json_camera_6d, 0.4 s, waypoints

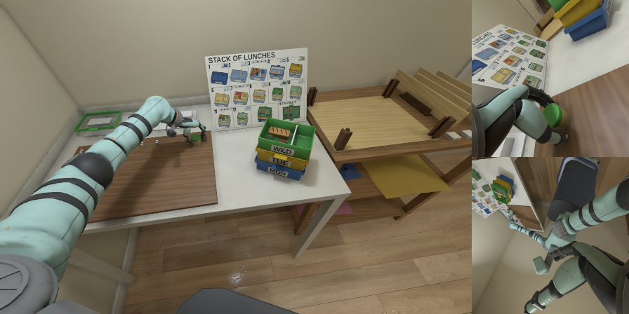R 455 45 -142, -71 -70 10, -56 64 53, 81, tips 13 -10 103, 18 89 104, 3 90 105. L -162 -75 784, 4 66 75, -80 47 -38, 50, tips 13 -8 105, 20 -71 106, 5 -71 105. Base. Head 16 42. Camera 569, -3 -66 -75
{"right": {"position": [0.455, 0.045, -0.142], "rotation": [0.436, -0.320, 0.841, -0.557, 0.638, 0.532], "gripper": 0.081, "thumb": [0.013, -0.010, 0.103], "index": [0.018, 0.089, 0.104], "middle": [0.003, 0.090, 0.105]}, "left": {"position": [-0.162, -0.075, 0.784], "rotation": [0.602, 0.582, -0.547, -0.798, 0.472, -0.375], "gripper": 0.050, "thumb": [0.013, -0.008, 0.105], "index": [0.020, -0.071, 0.106], "middle": [0.005, -0.071, 0.105]}, "base": [0.000, 0.000, 0.000], "head": [0.281, 0.727]}

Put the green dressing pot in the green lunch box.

{"right": {"position": [0.454, 0.045, -0.142], "rotation": [0.436, -0.321, 0.841, -0.557, 0.638, 0.532], "gripper": 0.081, "thumb": [0.013, -0.010, 0.103], "index": [0.018, 0.089, 0.104], "middle": [0.003, 0.090, 0.105]}, "left": {"position": [-0.163, -0.075, 0.784], "rotation": [0.602, 0.583, -0.546, -0.798, 0.472, -0.376], "gripper": 0.028, "thumb": [0.013, -0.020, 0.105], "index": [0.020, -0.059, 0.106], "middle": [0.005, -0.058, 0.105]}, "base": [0.000, 0.000, 0.000], "head": [0.280, 0.726]}
